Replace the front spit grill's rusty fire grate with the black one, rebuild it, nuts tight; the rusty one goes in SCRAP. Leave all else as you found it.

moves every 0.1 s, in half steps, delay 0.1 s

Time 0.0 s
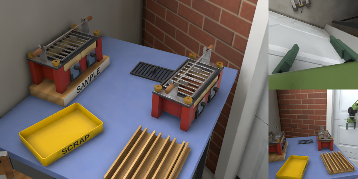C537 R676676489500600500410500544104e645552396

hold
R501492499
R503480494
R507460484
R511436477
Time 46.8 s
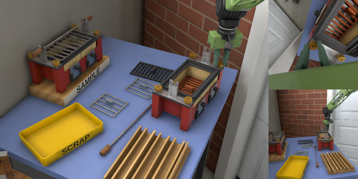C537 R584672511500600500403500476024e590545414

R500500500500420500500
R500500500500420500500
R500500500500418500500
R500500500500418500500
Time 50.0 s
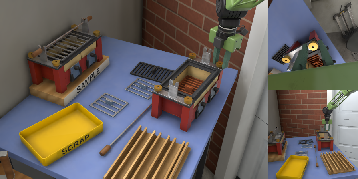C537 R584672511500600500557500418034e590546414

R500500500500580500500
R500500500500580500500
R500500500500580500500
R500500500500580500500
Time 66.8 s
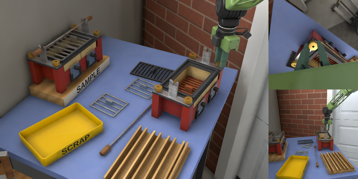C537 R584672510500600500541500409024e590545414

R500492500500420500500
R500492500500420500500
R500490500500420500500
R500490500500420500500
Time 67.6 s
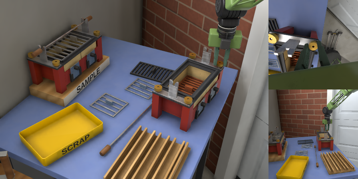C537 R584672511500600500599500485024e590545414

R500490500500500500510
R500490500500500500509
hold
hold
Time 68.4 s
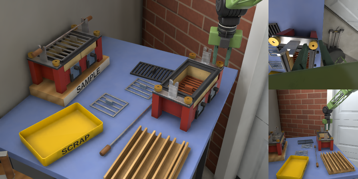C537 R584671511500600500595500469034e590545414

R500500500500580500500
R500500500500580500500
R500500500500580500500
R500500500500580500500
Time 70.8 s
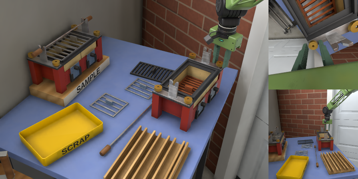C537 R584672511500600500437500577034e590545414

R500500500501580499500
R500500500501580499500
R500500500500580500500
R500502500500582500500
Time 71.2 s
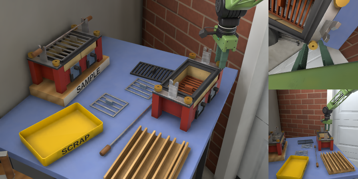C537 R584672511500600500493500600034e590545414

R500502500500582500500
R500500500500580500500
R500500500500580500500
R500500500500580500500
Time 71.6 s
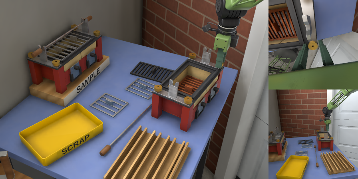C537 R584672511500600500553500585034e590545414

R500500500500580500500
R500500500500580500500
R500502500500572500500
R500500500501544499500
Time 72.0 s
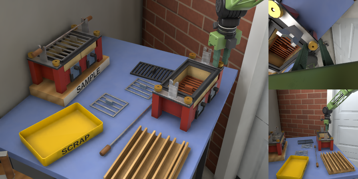C537 R584672511500600500592500540034e590546414

hold
hold
R500502500500498500466
hold
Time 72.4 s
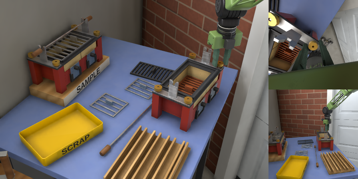C537 R584672511501600500596499528034e590545414

R500500500
hold
hold
hold
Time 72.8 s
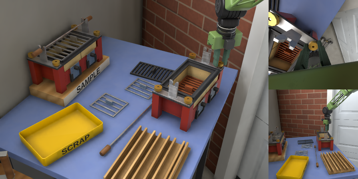C537 R584672511501600500596499528026e590545414

R500498500500492500500
R500498500500464500500
R500498500500434500500
R500498500499422501500
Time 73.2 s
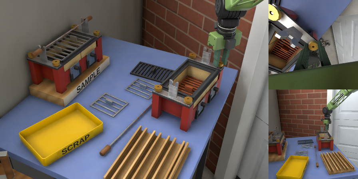C537 R584672511501600500592499540026e590545414

R500498500499420501500
R500498500500418500500
R500498500500418500500
R500496500500420500500
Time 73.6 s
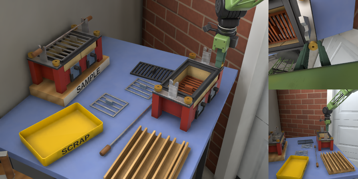C537 R584672510500600500545500589026e590545414

R501496501500420500500
R501496501500420500500
R501496501500420500500
R500496500500420500500
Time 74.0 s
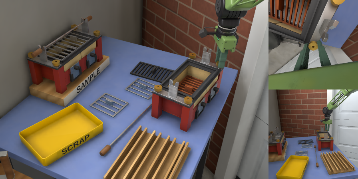C537 R584672510500600500485500599026e590545414

R500496500500420500500
R501496501499420499500
R501496501499418499500
R501496501500418500500
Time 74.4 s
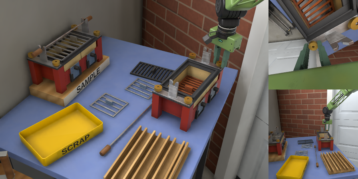C537 R584672510500600500431500572026e590545414

R501494501500420500500
R501494501500420500500
R501494501500420500500
R501494501500420500500
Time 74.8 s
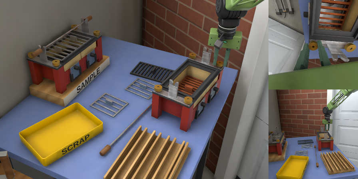C537 R584672510500600500402500519026e590545414

R501494501500420500500
R501494501500420500500
R501494501500418500500
R501494501500418500500
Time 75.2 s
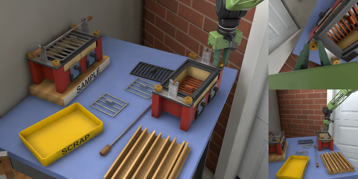C537 R584672510500600500409500458026e590545414

R501494501500420500500
R501492501500420500500
R501492501500420500500
R500492500500420500500
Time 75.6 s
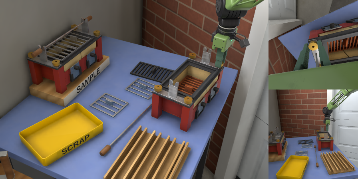C537 R584672510500600500450500413026e590545414

R500492500500420500500
R501492501500418500500
R501492501500418500500
R501492501500420500500
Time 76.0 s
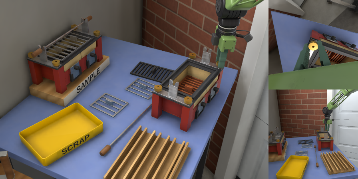C537 R584672510500600500510500401026e590545414

R500492500500420500500
R500490500500420500500
R500490500500420500500
R500490500500420500500
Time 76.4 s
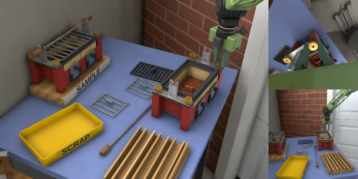C537 R584672510500600500566500425026e590545414

R500490500500420500500
R500490500500418500500
R500490500500432500500
R500490500500464500500
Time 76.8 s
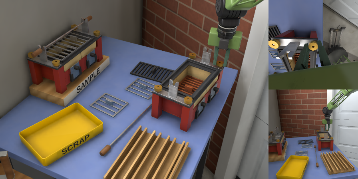C537 R584672510500600500597500476026e590545414

hold
hold
R500490500500500500510
R500490500500500500507
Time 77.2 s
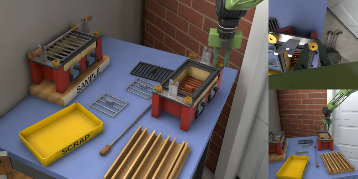C537 R584672510500600500599500485026e590545414

hold
hold
R501502499500502500500
R501500499500528500500
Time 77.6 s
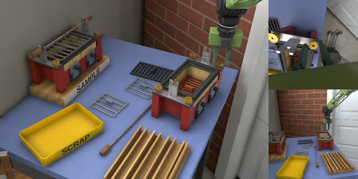C537 R584671511500600500599500485033e590545414

R500502500500560500500
R500502500500578500500
R500500500500580500500
R500500500500580500500
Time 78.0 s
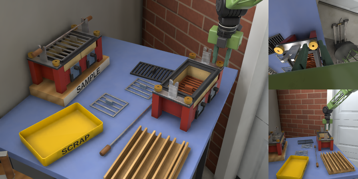C537 R584671510500600500582500443033e590545413

R500500500500580500500
R500500500500580500500
R500500500500582500500
R500502500500582500500
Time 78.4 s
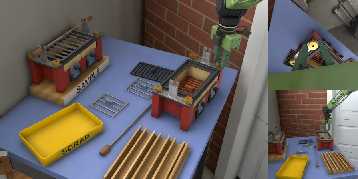C537 R584671510500600500541500409033e590545413

R500502500500580500500
R500500500500580500500
R500500500500580500500
R500500500500580500500
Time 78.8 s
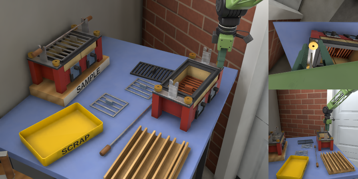C537 R584671510500600500473500404033e590545414

R500500500500580500500
R500500500500580500500
R500500500500580500500
R500502500500580500500
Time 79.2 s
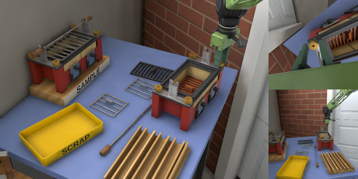C537 R584671510500600500422500437033e590545414

R500502500500580500500
R500500500500582500500
R500500500500582500500
R500500500500580500500
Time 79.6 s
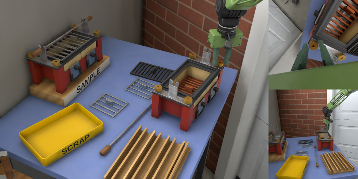C537 R584671510500600500400500495033e590545414

R500500500500580500500
R500500500500580500500
R500500500500580500500
R500502500500580500500
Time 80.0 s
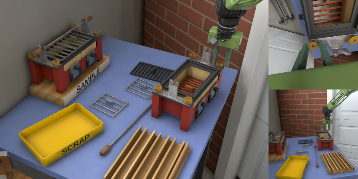C537 R584671511500600500415500553033e590545414

R500500500500580500500
R500500500500580500500
R500500500500580500500
R500500500501582499500
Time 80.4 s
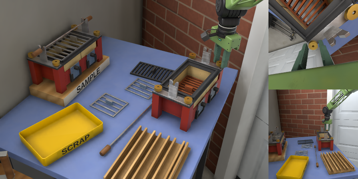C537 R584671511500600500455500589033e590545414

R500502500501582499500
R500500500501580501500
R500500500501580501500
R500500500500580500500
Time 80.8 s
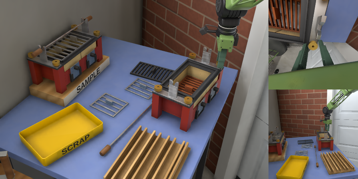C537 R584672511500600500523500597033e590545414

R500502500500580500500
R500502500500580500500
R500500500500580500500
R500500500500580500500
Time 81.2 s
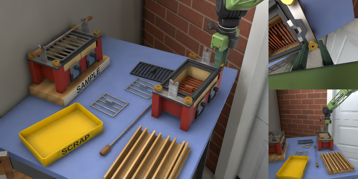C537 R584672510500600500575500566033e590545414

R500500500500576500500
R500500500500546500500
R500502500500516500500
R500500500
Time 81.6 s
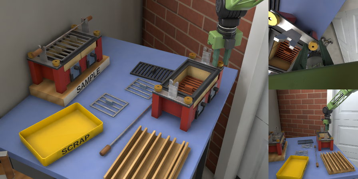C537 R584672511500600500596500528033e590545414

R500500500500498500467
R500500500
R500500500500500500500
hold
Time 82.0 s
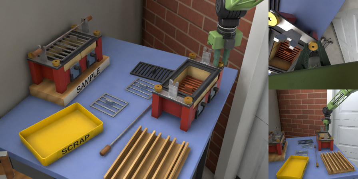C537 R584672510500600500596500528025e590545414

hold
hold
R500498500500494500500
R500498500500466500500
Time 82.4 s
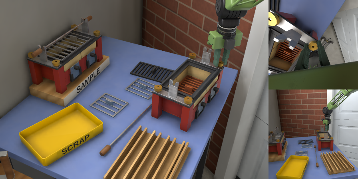C537 R584672510500600500596500528024e590545414

R501498501500436500500
R501498501500422500500
R500500500500420500500
R500500500500420500500
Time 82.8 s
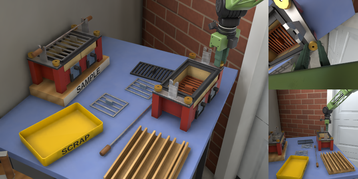C537 R584672511500600500572500570024e590545414

R500500500500418500500
R500498500500418500500
R500498500500420500500
R500500500500420500500
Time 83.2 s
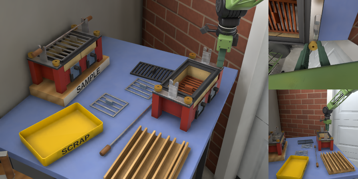C537 R584672511500600500517500598024e590545414

R500500500500420500500
R500498500500420500500
R500498500500420500500
R500500500500420500500
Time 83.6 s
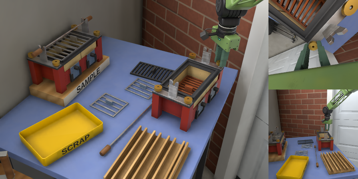C537 R584671511500600500464500593024e590545414

R500500500500420500500
R500500500500420500500
R500498500500418500500
R500498500500418500500
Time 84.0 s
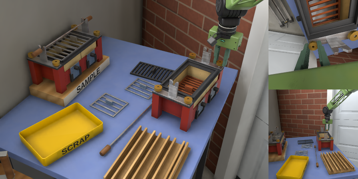C537 R584671511500600500413500549024e590545414

R500500500500420500500
R500500500500420500500
R500500500500420500500
R500498500500420500500
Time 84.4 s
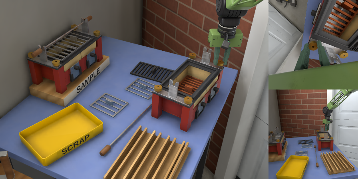C537 R584671511500600500401500489024e590545414

R500498500500420500500
R500498500500420500500
R500500500500420500500
R500500500500420500500
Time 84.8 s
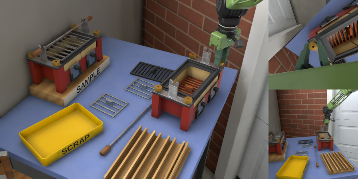C537 R584671511500600500425500434024e591545414

R500500500501418499500
R500498500501418499500
R500498500500420500500
R500500500500420500500
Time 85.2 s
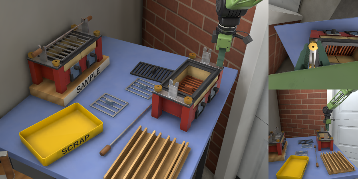C537 R584671511500600500478500402024e590545413

R500500500500420500500
R500498500499420499500
R500498500500420500500
R500500500500420500500
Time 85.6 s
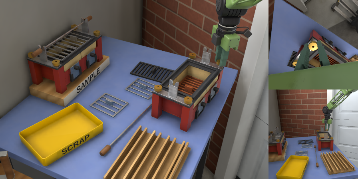C537 R584671511500600500538500408024e590545414

R501498499500420500500
R500500500500420500500
R500500500500420500500
R500500500500418500500
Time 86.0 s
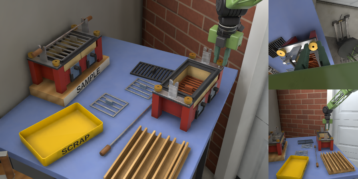C537 R584671510500600500585500447024e590545413

R500498500500428500500
R500498500500460500500
hold
hold
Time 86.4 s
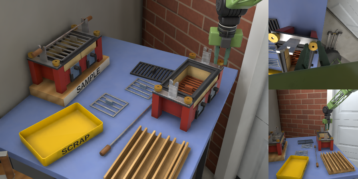C537 R584670510500600500599500485024e590545413

R500488500
R500472500
R500452500
R499438501500504500500
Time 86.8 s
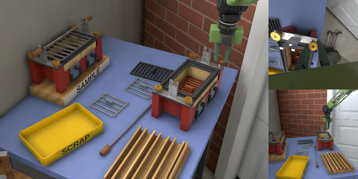C537 R584668510500600500599500485024e590544412

R496432507500520500500
R490440513500538500500
R486464520500556500500
R484486523500570500500
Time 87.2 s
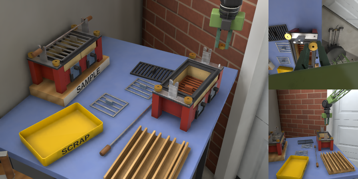C537 R583653513500600500594500465024e590540409

R482498525500574500500
R482500525500574500500
R482500525500574500500
R482500525500574500500
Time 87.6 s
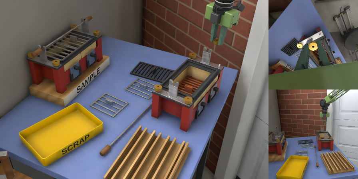C537 R579652517500600500566500425024e588543412

R484500526500574500500
R484502526500574500500
R482502525500574500500
R482500525503574500500
